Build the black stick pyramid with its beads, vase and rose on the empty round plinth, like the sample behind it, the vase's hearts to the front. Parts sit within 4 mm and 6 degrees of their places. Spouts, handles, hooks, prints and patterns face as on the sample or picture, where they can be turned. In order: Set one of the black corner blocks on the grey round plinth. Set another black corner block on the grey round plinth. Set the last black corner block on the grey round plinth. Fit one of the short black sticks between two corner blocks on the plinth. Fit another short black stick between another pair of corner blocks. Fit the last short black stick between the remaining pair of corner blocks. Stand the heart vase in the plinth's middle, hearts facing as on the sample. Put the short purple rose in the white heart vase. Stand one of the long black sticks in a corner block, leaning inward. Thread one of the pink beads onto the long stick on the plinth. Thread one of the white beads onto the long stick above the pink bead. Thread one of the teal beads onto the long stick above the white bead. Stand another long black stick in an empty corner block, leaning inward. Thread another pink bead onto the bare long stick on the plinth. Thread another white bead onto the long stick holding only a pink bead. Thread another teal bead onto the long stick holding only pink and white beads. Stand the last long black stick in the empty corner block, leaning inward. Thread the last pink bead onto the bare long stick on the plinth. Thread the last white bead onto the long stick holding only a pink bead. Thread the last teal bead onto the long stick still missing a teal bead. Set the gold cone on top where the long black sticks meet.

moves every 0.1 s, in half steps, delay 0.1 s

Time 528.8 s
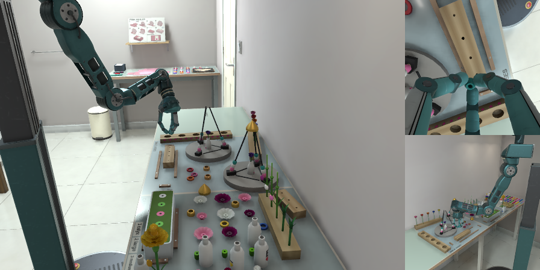C521 R463624587491599495431498572012t500484652i509505652m486508653e409578554

R572434517494466510500
R569434516494468510500
R570434514494468510500
R568432515494468510500
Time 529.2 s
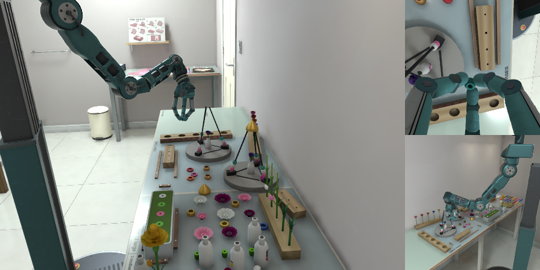C521 R478610590485598487415494553012t500484652i509505652m486508653e423569563

R567432513494468510500
R569434512494466510500
R571438508496466509500
R571452504496468509500
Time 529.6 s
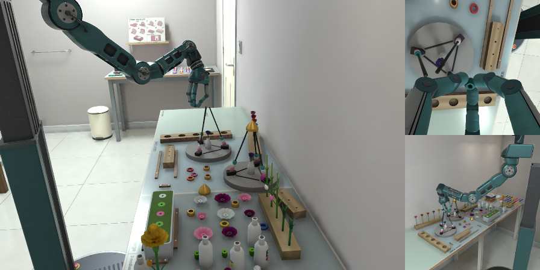C521 R493595593481596478405488530012t500484652i509505652m486508653e436556570

R566470499498472508500
R545490498499478507500
R523504496500486504500
R508508498
